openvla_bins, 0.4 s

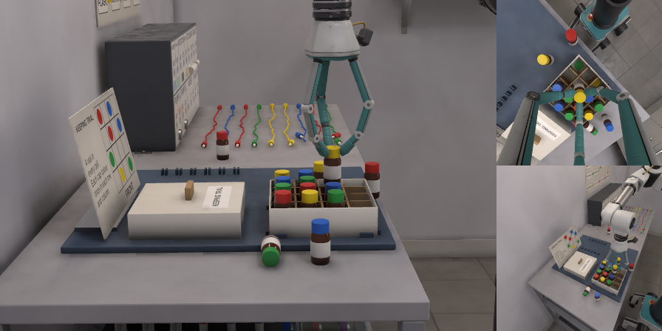R 135 -28 1198, 3 97 25, 23 24 -94, 19, tips 0 -14 199, 14 9 199, -15 9 199. Base. Camera 403, -2 -97 -25

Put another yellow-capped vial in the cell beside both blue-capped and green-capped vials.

128 145 135 122 128 129 6 128 123 130 134 132 131 122 131 131 128 128 128
